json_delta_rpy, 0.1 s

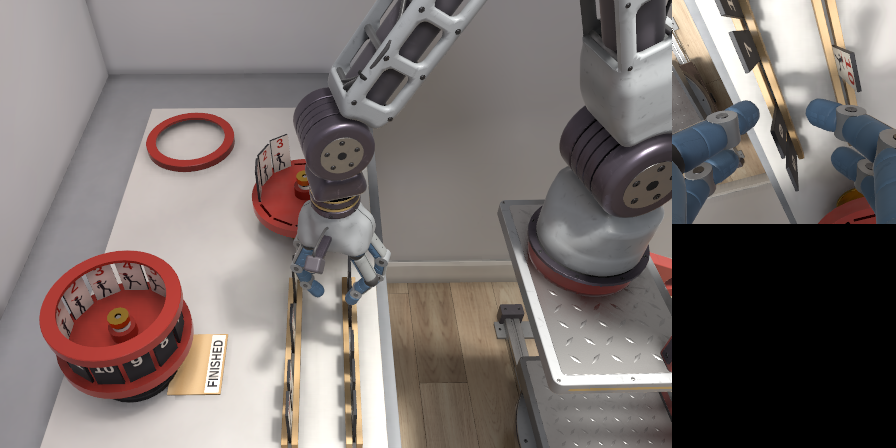R 660 91 151, -3 0 -100, 95 -31 -2, 29, tips 19 -23 146, 18 22 147, -18 41 147, -18 -41 146. Base. Camera 677 619 807, -2 -70 -72, -100 3 0

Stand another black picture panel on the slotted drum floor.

{"arm": {"position": {"x": -5.3, "y": 21.5, "z": -3.9}, "rotation": {"roll": -0.2, "pitch": -0.3, "yaw": 2.8}, "grip": 0.24}}
